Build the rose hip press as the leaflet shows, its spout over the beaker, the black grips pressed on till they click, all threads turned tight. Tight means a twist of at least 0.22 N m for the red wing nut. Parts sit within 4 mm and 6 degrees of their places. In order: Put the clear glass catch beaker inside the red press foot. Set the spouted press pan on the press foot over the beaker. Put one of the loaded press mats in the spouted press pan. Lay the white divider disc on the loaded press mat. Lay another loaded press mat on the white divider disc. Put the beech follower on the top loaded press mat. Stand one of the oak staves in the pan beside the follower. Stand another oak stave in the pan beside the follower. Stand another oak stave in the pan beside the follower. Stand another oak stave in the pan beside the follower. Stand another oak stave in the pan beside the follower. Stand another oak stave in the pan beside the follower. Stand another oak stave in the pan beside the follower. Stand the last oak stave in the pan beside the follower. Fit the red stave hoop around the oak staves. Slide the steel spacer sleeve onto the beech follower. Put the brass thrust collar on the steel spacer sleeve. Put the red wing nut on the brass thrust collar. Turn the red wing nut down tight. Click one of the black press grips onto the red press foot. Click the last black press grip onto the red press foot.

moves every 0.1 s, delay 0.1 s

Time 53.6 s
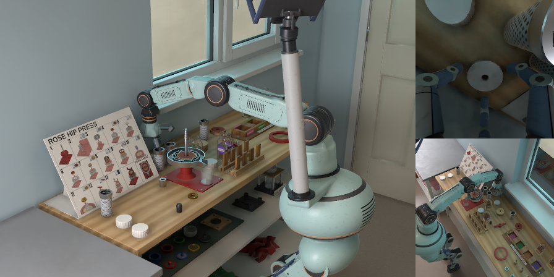C523 R442755806500600500454500411089t500448647i545526647m454526647e515668765

R500507500
hold
hold
Rt500505500i495497500m504498500
hold
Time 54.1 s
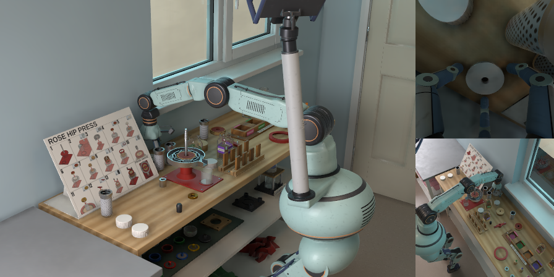C523 R442756806500600500454500411088t500448647i545526646m455526647e515669765

Rt500505500
Rt500505500i495498500m505498500
Rt500505500i495498500
Rt500505500i496498500m505498500
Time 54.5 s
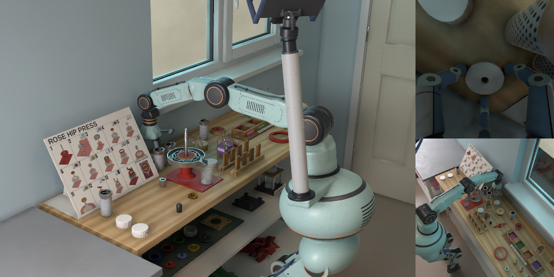C523 R442756806500600500454500411080t500454647i542524646m457525646e515669765

Rt500505499i496497500m499500500
Rt500505499i496497500m499500500
Rt500505500i496497500
Rt500504500i500500501
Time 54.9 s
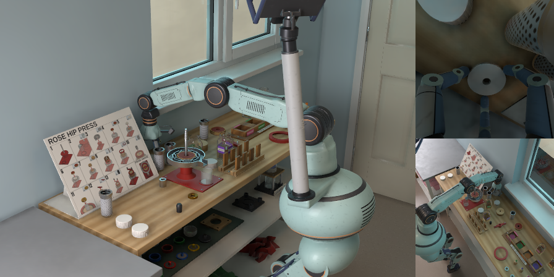C523 R442756806500600500454500411073t500460646i539523646m457524646e515670765

Rt500504500
Rt500505500i501500500
hold
Rt500501500
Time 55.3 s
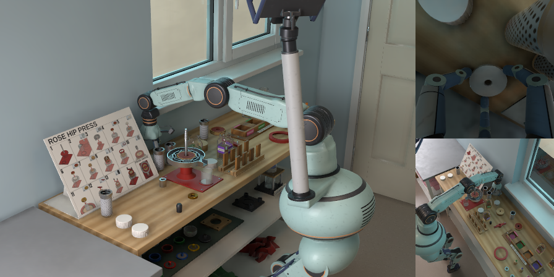C523 R442756806500600500454500411071t500464646i539523646m457525646e515670765

Rt500502499i495497500m505497500
Rt500505498i490494499m509495499
R500501500
R501491500t500505499m509495499
R502477499
R505461495
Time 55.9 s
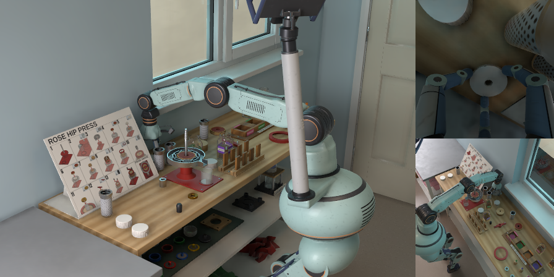C523 R442756806500600500454500411067t500467646i538522646m459524646e515668765

R509452490i491496499
R516449483500499500500m508497500
R522451476
R527454471499498499500
